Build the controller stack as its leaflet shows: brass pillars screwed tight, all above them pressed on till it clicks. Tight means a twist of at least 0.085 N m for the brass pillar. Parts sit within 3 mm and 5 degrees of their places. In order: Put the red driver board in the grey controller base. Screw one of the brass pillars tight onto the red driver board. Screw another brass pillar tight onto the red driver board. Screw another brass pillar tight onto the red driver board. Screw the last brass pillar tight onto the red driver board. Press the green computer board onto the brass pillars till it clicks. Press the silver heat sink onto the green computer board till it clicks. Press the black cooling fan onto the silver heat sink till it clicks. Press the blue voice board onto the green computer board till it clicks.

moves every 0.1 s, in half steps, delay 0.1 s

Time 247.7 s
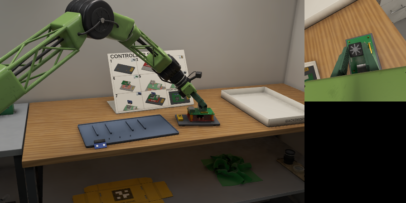C519 R563621600570571506508500400035e450519523

R500504500
R500500500
hold
hold
hold
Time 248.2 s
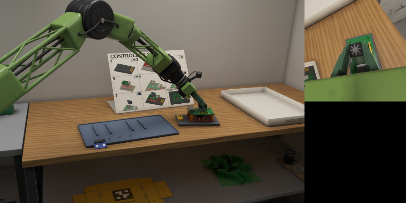C519 R563621600570571505508500400035e450520523

R500500498500500500525
hold
hold
hold
hold
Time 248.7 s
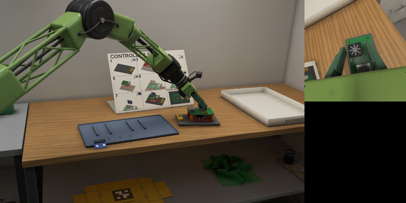C519 R563621600570571505508500400060e450519523

hold
R492486498500498500500
R478464495498496500500
R452456484492486500500
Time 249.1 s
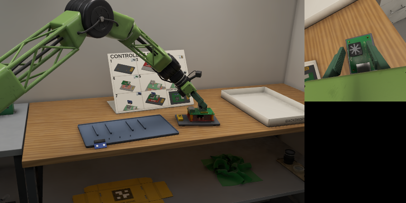C519 R562619599570571506509500400060e449518523

R424472465485472503500
R403488449480460506500
R394500443479454510500
R392510440479450510500
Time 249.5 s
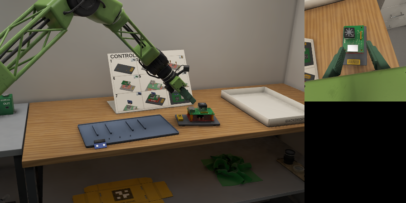C519 R544614591566574514532489406060e440501516

R390512440481450510500
R390512440483450511500
R388512439485450511500
R389514437488452510500
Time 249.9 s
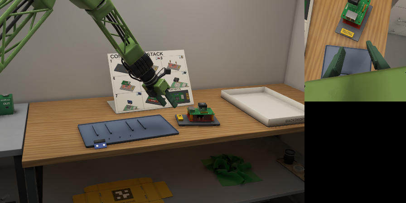C519 R520616578553580526566480427060e432484504

R386512439490452510500
R385514437492450510500
R385516435496450509500
R383518434498452510500
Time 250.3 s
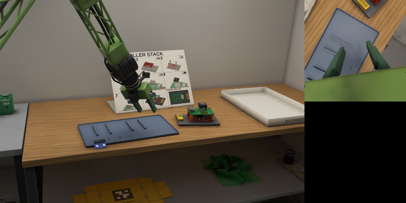C519 R495618565536585537589481458060e424472494

R379518435500452508500
R379518435502452509500
R381516434504452511500
R381514434506454511500
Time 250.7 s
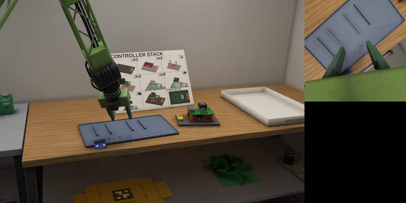C519 R469620551516587547599486492060e420465484

R381512436507454514500
R382512438509456514500
R386512439509460514500
R404516451509466514500
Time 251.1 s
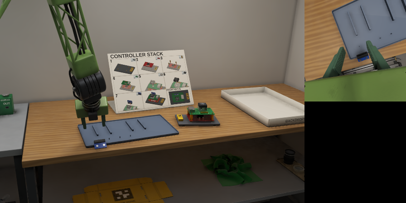C519 R444623537492584554597494524060e419461478

R434526472505474513500
R466526489500484510500
R486514497
hold
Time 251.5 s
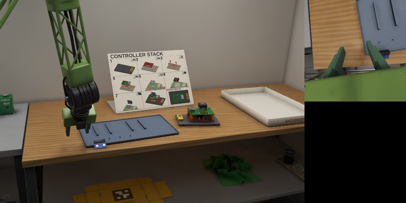C519 R431627532477581554592500539060e423464479

hold
R500500500
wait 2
R503480495
R506462489
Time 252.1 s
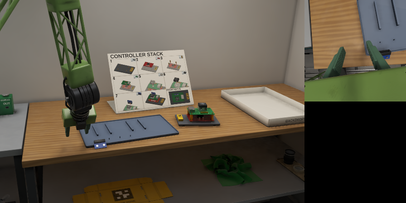C519 R431627532477581554592500540060e423464479

R505456485
R504464489
R502478492
R500492498
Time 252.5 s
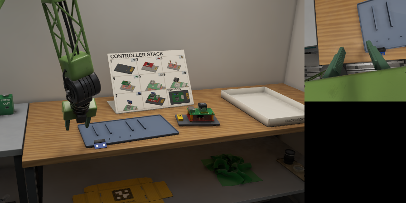C519 R432619529477581554592500540060e418458472

hold
hold
B500500499
B493504492
B480512478
